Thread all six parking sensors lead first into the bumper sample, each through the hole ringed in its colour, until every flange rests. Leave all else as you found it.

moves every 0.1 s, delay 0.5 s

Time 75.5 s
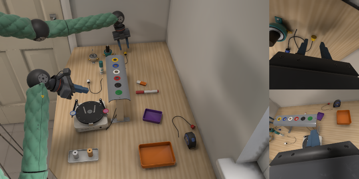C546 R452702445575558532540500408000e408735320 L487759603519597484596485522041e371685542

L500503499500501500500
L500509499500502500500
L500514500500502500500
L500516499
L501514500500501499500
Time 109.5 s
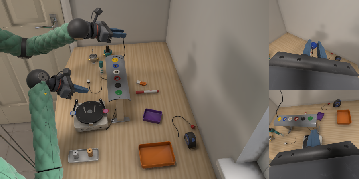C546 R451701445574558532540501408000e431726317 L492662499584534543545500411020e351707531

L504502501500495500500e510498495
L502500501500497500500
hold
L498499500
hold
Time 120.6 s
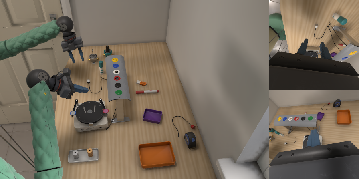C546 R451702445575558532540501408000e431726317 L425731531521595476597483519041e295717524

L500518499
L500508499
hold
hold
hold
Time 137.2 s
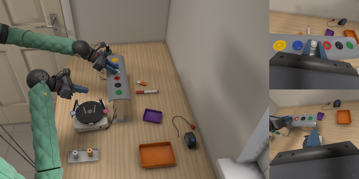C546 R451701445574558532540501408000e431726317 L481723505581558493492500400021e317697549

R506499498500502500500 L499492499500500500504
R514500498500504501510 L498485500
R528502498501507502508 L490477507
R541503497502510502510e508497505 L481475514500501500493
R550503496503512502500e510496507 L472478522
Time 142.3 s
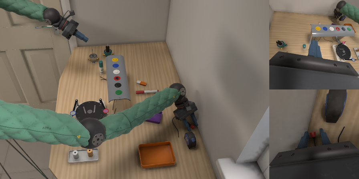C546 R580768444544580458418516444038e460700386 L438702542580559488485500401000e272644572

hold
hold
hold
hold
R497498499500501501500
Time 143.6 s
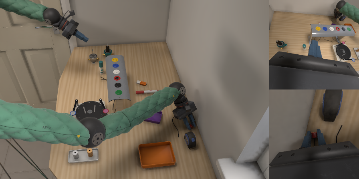C546 R578767444541580457416515448021e459700387 L438702542580559488485500401000e272644572

R492499499500505500513
hold
hold
hold
R499497499500500500503
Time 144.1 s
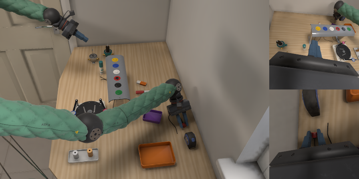C546 R569767446531580449407515468021e457700392 L438702542580559488485500401000e272644572

R498492499
R498488498502500501500
R498488497507499502500
R499490497512498503500e501505490
R499494497516497504500e500508488
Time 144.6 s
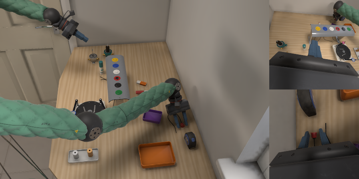C546 R567767447529580447405515472034e456700393 L438702542580559488485500401000e272644572

R501495498518497505503e499506490
R500496498519497506500e498506492
R500495499518497505504
R500495499518497505500
R500494499519497506500
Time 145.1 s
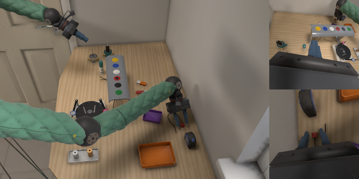C546 R566763447527585455405515472037e454704389 L438702542580559488485500401000e272644572

R500494498518497506500
R499495498518497505500
R500494498517497504500
R500494498516498504500
R500495498511498504500
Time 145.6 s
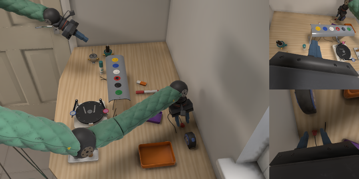C546 R566761446521597487405516472041e450710381 L438702542580559488485500401000e272644572

R499496499507499502500
R499497500504499501500
R499499499
R500498499500500500500
hold
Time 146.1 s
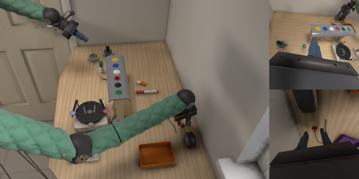C546 R567759446512598518406517472041e447713378 L438702542580559488485500401000e272644572

hold
R500500499500501500489
R500501499500502500500
R500504499500504500500
R499507499500506500500
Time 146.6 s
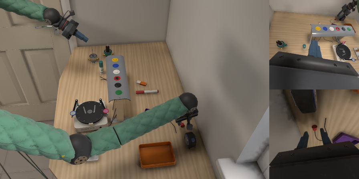C546 R567758446510596525406517472041e447714377 L438702542580559488485500401000e272644572

R499510499500508500500
R500511499500508499500
R501513499500506499500
R502515499
R502511499501501500500
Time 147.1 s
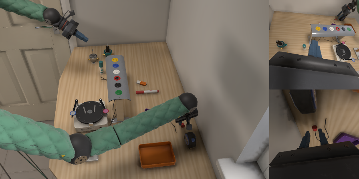C546 R567759446510597524405517475030e447714378 L438702542580559488485500401000e272644572

R501507499
hold
hold
R500499498500500500470
hold
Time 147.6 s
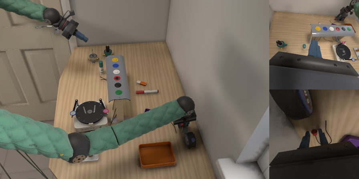C546 R567767447514597522403517485030e445714379 L438702542580559488485500401000e272644572

hold
hold
hold
hold
R499497499
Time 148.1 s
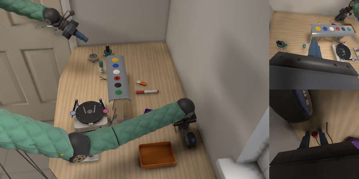C546 R568769447513596523403517486024e445714380 L438702542580559488485500401000e272644572

R498494499
R497488499
R497481499500500499500e504497500
R495474499499499498500
R493468500498497497500
R490462503496494495500
R489457504494492493500
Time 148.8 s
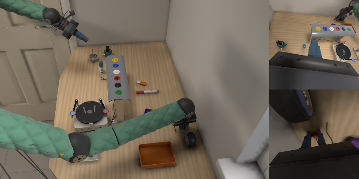C546 R568768446513596523403517486020e445714379 L438702542580559488485500401000e272644572

R488455506492490491500
R488453507491488489500
R487452508491488488500e507498495
R487453507491488488500
R488453507491488489500
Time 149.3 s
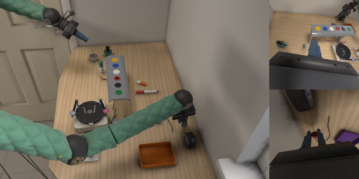C546 R565754447517596520404521481020e443716378 L438702542580559488485500401000e272644572

R488453508491488489500
R488453509491488489500
R487451509491488488500e515491495
R487451508491488488500e518489494
R487452508491488488500
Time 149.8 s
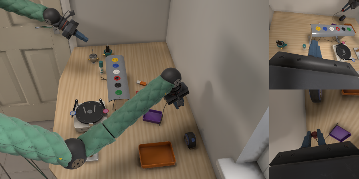C546 R558730452533594510416534458020e443718374 L438702542580559488485500401000e272644572

R488453508491488489500
R487452509491488489500
R485451511491487488500e520485499
R482455512491487488500e519485498
R478458515491488488500e517486501
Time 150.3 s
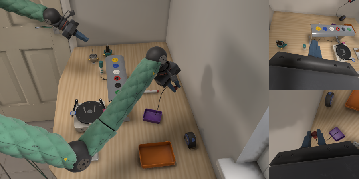C546 R552706457551586504436541435020e448715370 L438702542580559488485500401000e272644572

R474463518491488489500e514487505
R468466523491488489500e511488508
R463471526492488489500e508489510
R460478528492489489500e505492512
R458484529493490490500e503494515
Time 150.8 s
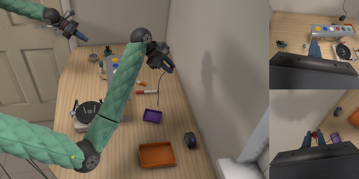C546 R544682463567574504462539416020e457709367 L438702542580559488485500401000e272644572

R456488530493490491500
R456491530494491491500
R455492530494491492500e497495521
R456494530494492492500e498493521
R456493530494492492500e498492523
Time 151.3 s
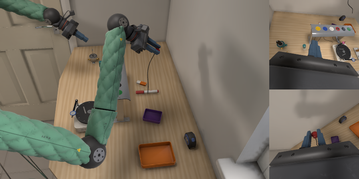C546 R528666476580560508488529405020e462704369 L438702542580559488485500401000e272644572

R455493531494491492500e497493525
R458493529494491492500e497493525
R461494526494492493500e496493524
R466494522495494494500e496492522
R470495519496494495500e496492520
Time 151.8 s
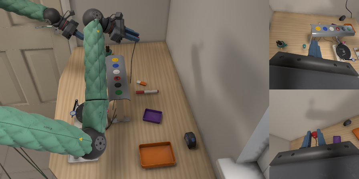C546 R505662493586548515507518402020e462702377 L438702542580559488485500401000e273644572

R478496514497495496500e497495516
R483496511498496497500e497496514
R489497506499498498500e498496510
R493497503
hold
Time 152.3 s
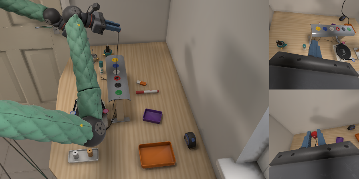C546 R484659508590538523523505403020e461698388 L438702542580559488485500401000e273644572

R499498499
hold
hold
hold
hold
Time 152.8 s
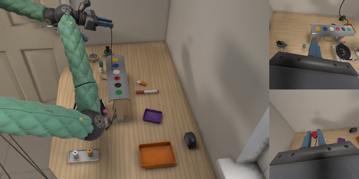C546 R476658514590535526528500404020e460697392 L438702542580559488485500401000e273644572

R499499498500499500500
R498500498500498500500
R497501498500496500500
R496503498500494500500
R495505498500491500500
R494507498500488500500
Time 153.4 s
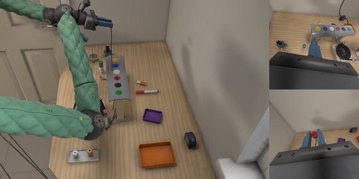C546 R476658515590535526528500404020e460697393 L438702542580559488485500401000e273644572

R493509498500485500500
R491511498500483500500e509503473
R490511498500482500500e512501471
R490510498501482500500
R490510498501483500500
